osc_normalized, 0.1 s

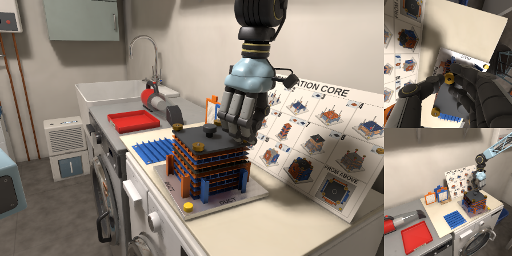R 612 -253 179, 0 0 -100, -99 15 0, 20, tips 0 -19 175, 30 13 176, 0 24 179, -30 12 176. Base. Camera 92 -519 402, 71 60 -36, 65 -76 3

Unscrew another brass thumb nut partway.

[0.000, 0.000, 0.000, 0.000, 0.000, 0.000, 0.92, 0.000, 0.000, 0.000, 0.000, 0.000, 0.000, 0.000, 0.000, 0.000, 0.000, 0.000, 0.000, 0.000, 0.000, 0.000]
